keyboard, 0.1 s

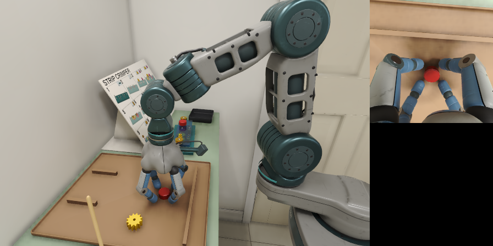R -56 410 428, 0 100 0, -76 0 -65, 48, tips 0 -33 157, 33 0 157, 0 34 157, -34 0 157. Base. Camera 1232, 0 44 90, 100 0 0

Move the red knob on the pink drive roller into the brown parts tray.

> r3
